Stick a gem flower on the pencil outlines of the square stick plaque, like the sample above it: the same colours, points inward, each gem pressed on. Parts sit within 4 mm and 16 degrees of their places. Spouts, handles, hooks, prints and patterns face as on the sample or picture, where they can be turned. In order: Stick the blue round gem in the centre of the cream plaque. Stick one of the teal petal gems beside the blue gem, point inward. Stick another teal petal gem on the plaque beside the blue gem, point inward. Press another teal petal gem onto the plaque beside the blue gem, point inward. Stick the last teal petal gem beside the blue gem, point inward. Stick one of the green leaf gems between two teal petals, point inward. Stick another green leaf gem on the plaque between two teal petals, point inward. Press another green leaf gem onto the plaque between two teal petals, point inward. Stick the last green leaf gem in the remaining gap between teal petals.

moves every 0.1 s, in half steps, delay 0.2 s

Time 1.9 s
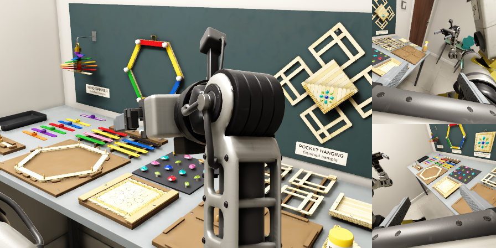C519 R488542376458537583590508542110e506589303 L378535421591522466468488406110e315594433

hold
R500496500 L500496500
R500482500e500482500 L500482500e500482500
R500466500e500466500 L500466500e502466499
R500454500e502454499 L500454500e498454501
R500450500e504450500 L500450500e496450505
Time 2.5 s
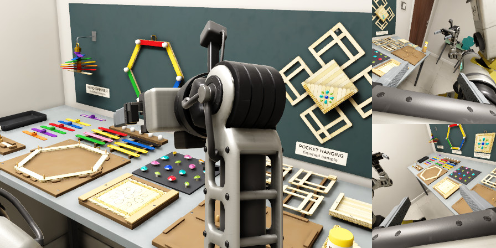C519 R488538376458537583590508542110e507584303 L378531421591522466468488406110e314589433

R500454500e503454501 L500454500e498454504
R500460500e500460500 L500460500e500460500
R500460500e500462500 L500460500e500462500
R500460500e500462500 L500460500e500462500
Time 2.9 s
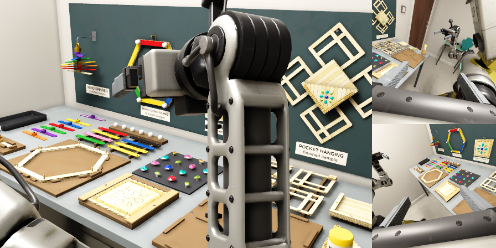C519 R488529376458537583590508542110e507576303 L378522421591522466468488406110e314581434

R500468500e496468500 L500468500e504468495
R500484500e491484501 L500484500e506484491
hold
hold
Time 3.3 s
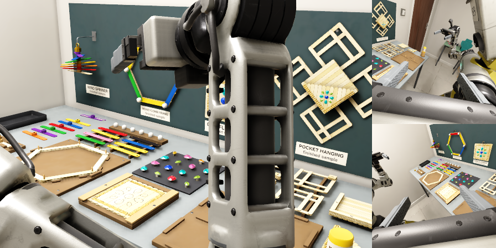C519 R488521376458537583590508542110e507568303 L378514421591522466468488406110e314573433

hold
hold
hold
B505500504
B516500514
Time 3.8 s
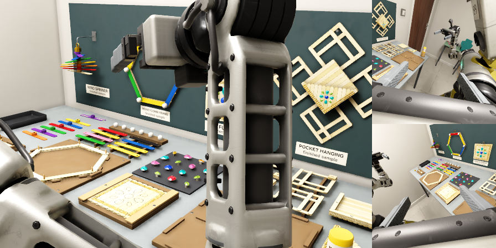C519 R488521376458537583590508542110e506568303 L378514421591522466468488406110e315573432

B531501526
B544501536
R501502506 B553502544
B558503549
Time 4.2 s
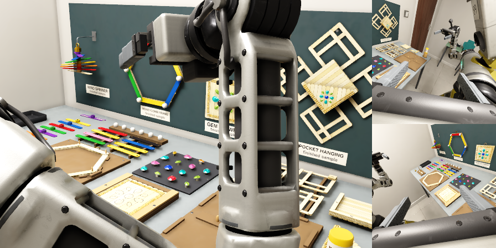C519 R490521385455536581589507546110e512568313 L378514426593522470472488405110e315573435

L498500501 B559503549
B556502546
B549502541
B538501533
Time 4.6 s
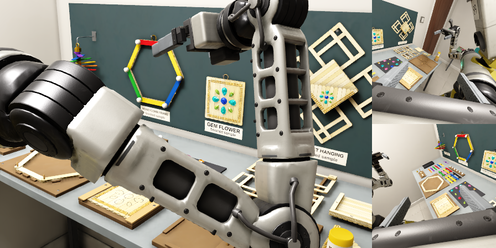C519 R498521424442537573580508560110e532568361 L381514446596522485487488402110e317573445

B524501521
B510500509
R500498494 L501498496
hold
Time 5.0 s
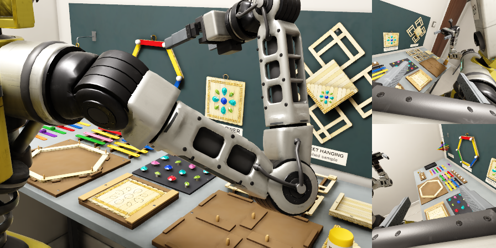C519 R499521445436537567574508566110e537568381 L381514457597522493496488401110e317573450

hold
hold
hold
hold
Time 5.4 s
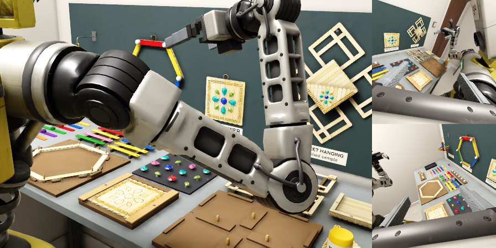C519 R499521444436537568575508566110e537568380 L381514457597522493496488401110e317572449

E493502
E472507
E444515
E425520
E426519
E448513
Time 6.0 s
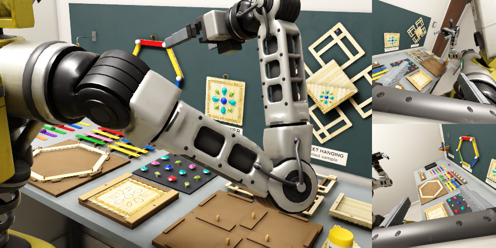C519 R499521444436537568575508566110e537568380 L381514457597522493496488401110e317572449

hold
hold
hold
hold
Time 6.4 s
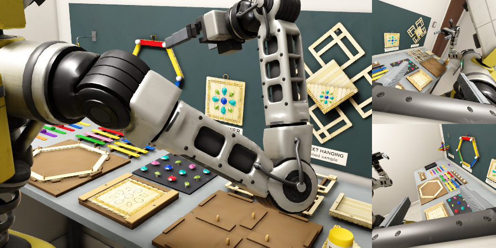C519 R499521444436537568575508566110e537568380 L381514457597522493496488401110e317572449

hold
hold
R479510505491506494500
R457520512479510488500
R442528515474514485500
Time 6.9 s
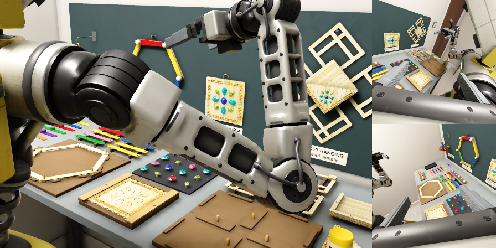C519 R497522445438540568576508565110e538566380 L381514457597522493496488401110e317572449

R436532514471516481500e532420506
R433536514469516481500e525422541
R432540512467518482500e508436586
R429544512466518480500
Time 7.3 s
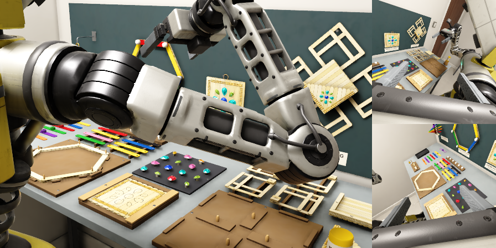C519 R486528448450559564583510555110e543555379 L381514457597522493496488401110e317572449

R425554513465520476500
R420570516463524473500
R429590522464524474500e443454619
R447604526472522478500e458458571
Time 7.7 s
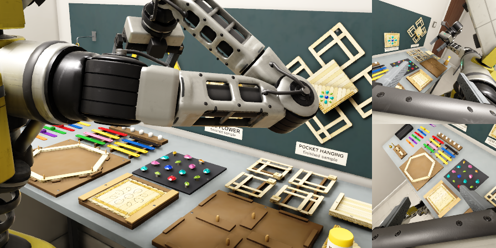C519 R467541451474583549593507537110e538538412 L381514457597522493496488401110e317572449

R477614529481520484500e479492533
R502618533489518491500e495534506
R522620533495514496500e506558481
R536616533500510500500
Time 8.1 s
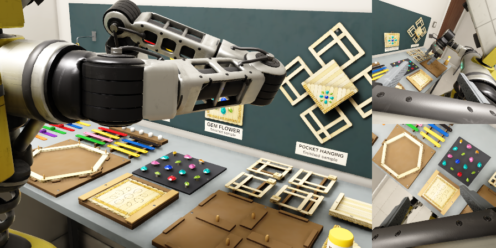C519 R461562457491592538597500523110e532534422 L381514457597522493496488401110e317572449

R545608531502508503500
R549596526504508502500e522558439
R544574520504506502500
R535552514504504502500
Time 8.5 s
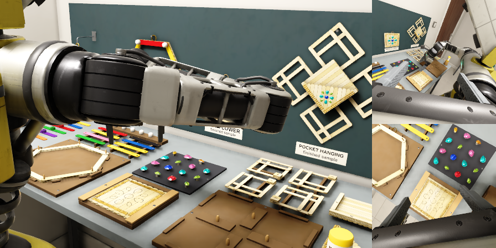C519 R470589465495592539599499514110e536550412 L381514457597522493496488401110e317572449

R521530509
R508512501
hold
hold
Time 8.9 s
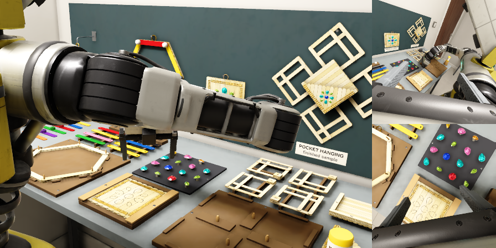C519 R475596467495591541599500513110e538553406 L381514457597522493496488401110e317572449

R502502503500500500460
R507508520501500502460
R513514538504500502460
R517524557506500501464
R522532571507498500500
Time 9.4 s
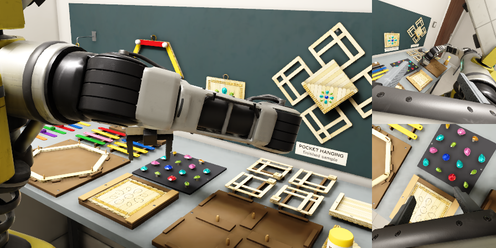C519 R475597469495591541599500513070e538553406 L381514457597522493496488401110e317572449

R525538578508498501500
R526540580508498501500
R524538574508500501500
R521534566508500501500
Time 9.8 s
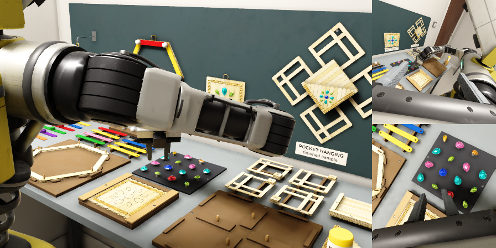C519 R480604483494589545599500514034e535556408 L381514457597522493496488401110e317572449

R517526550
R512516533506500501500
R505508516
hold
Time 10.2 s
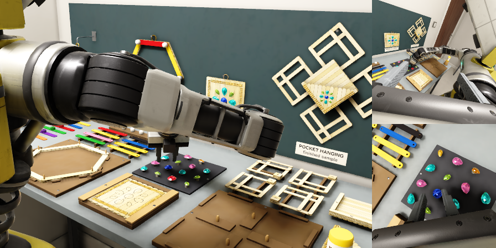C519 R485611497493587549599500514034e532559413 L381514457597522493496488401110e317572449

hold
hold
hold
R500504500500486500500
R499510498500474500500
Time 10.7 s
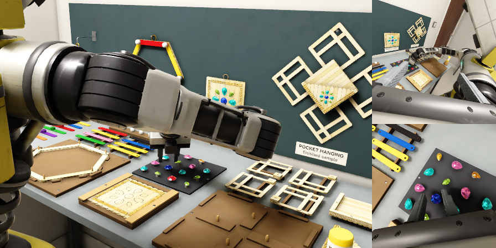C519 R485612499493586551599500514034e531560413 L381514457597522493496488401110e317572449

R500514497500472500500e508488497
R499514498500478500500
R500514500500488500500
R500512500
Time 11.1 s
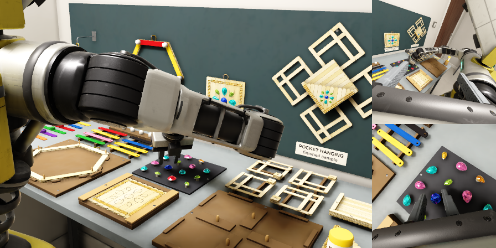C519 R485614499485586549596500529034e532559412 L381514457597522493496488401110e317572449

R500508500
R500504500
hold
R499502498500500500483
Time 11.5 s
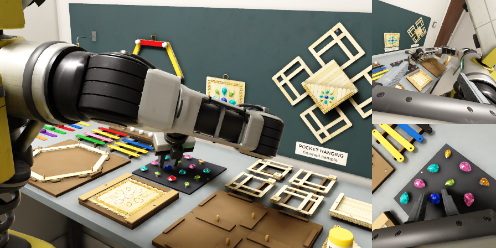C519 R485617499483586548594500534034e532559412 L381514457597522493496488401110e317572449

hold
R500500500
hold
R500498500
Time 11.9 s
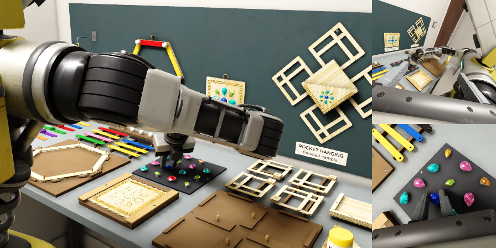C519 R485617499483586548594500534023e532559412 L381514457597522493496488401110e317572449

R500486500499500498493
R499474498500500500504
R491476484500502500500
R483482463500506500500
R470486442500510500500
